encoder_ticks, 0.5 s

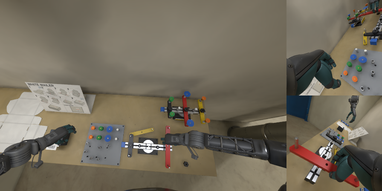R joints 44 71 -108 126 44 -20 -13, 209 -172 1015, -1 0 -100, 15 99 0, 24, tips 14 28 124, 24 66 125, 6 67 125, -10 42 56. L joints 30 108 -87 120 -8 9 68, 271 450 1098, 1 1 -100, -80 60 0, 45, tips 15 -17 124, 21 -77 126, 4 -77 125, -12 -77 122. Torso joints 655. Base. Camera 219 -3 1795, 40 -2 -92, -5 -100 0
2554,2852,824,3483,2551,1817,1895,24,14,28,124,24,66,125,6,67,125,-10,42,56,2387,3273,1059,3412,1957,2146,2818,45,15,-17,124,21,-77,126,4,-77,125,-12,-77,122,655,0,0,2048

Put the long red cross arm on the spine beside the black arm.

2478,2625,918,3435,2446,1665,2063,9,19,65,108,21,47,118,5,47,116,-10,42,56,2388,3273,1059,3412,1958,2145,2817,45,15,-17,124,21,-77,126,4,-77,125,-12,-77,122,655,0,0,2048
